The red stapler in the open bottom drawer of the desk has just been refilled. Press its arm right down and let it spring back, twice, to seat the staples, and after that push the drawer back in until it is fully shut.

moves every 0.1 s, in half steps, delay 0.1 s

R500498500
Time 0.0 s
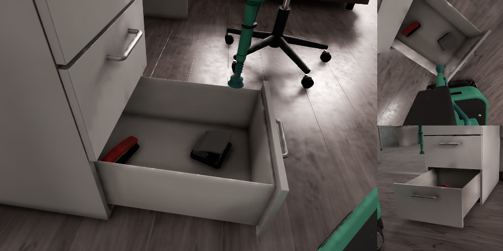C543 R527570358500600500580500561040e582441298

R496502499500498503500
R489508502502496504500
R475518504504494508500
R456532505506490515500
R442544507509486522500
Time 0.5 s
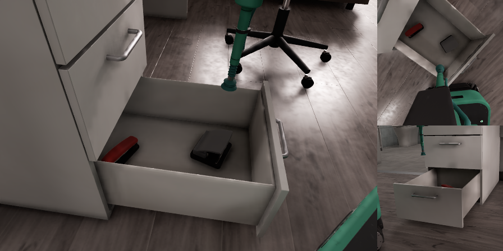C543 R523573358495600502577502564040e581441299

R431550508511482526500
R427554507511482528500
R424556508513482530500
R428554509511482528500
R436548509511482526500
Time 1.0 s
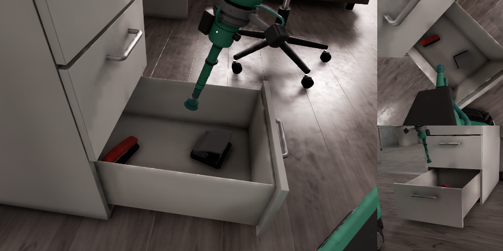C543 R504588360472596508564512576040e575449303

R440542510511484526500
R441542508509486524500
R441542508510486523500
R440542507510486523500
R440542507509486524500
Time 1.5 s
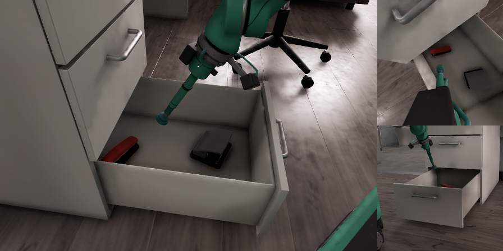C543 R487601362452587510549517585040e571463307

R437544507509486524500
R430550510510486523500
R423554509509488522500
R423552509507490518500e468586519
R427548510506494512500
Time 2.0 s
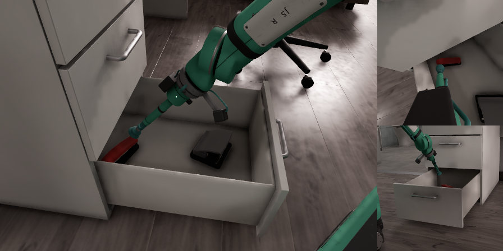C543 R469616365436577509535518592040e568487309

R431546508504496508500
R436542509
R447536507
R462522504
R479510504
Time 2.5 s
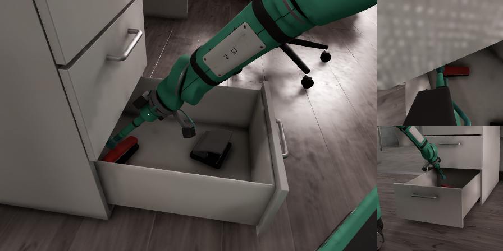C543 R452628367433574509532518593040e557504314

R492502501
hold
hold
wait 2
R500496500
R500494500
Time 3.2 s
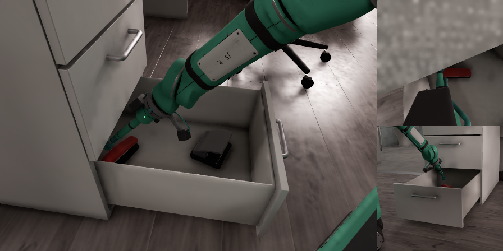C543 R450629367433573509532517593040e555507314

hold
hold
hold
R497508500500500503500
R493520502
R492534501
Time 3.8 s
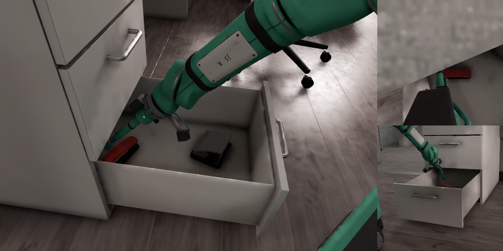C543 R450630367432573509532518593040e555508314

R486538505500500503500
R492540501
R494532501
R496528502
R499530502
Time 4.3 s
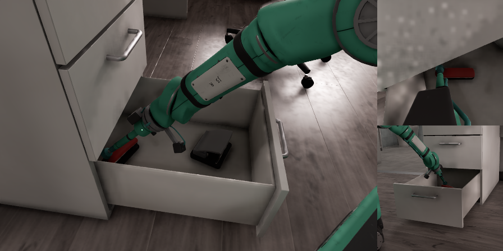C543 R447640368431572509531518593040e553518315

R500528500
R501524498
R503516500
hold
hold
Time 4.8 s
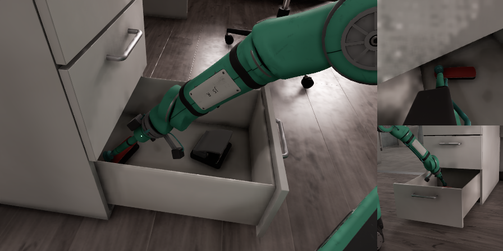C543 R447645368431572509531518593040e553523316

R504496501
R506482499
R504458501
R504442498
R504446498
R501464498
